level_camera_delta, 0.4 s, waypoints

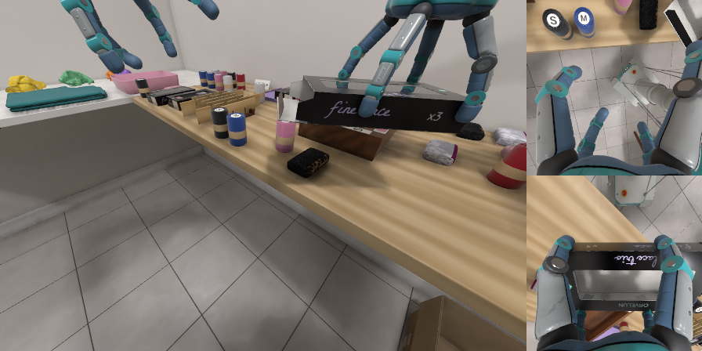R 165 59 240, -4 100 2, -67 -4 74, 126, tips 0 -72 122, 73 0 122, 0 72 122, -72 0 122. L -149 16 274, 26 96 1, 96 -26 -6, 106, tips 0 98 106, 63 0 123, 0 -21 123, -63 0 123. Base. Camera 215, 0 62 79, 100 0 0

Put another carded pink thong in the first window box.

R499501503499500499490t501516504i475496506m502478505r519496505 L499501502500499499501i499500500m500500500r502500501 B495503446
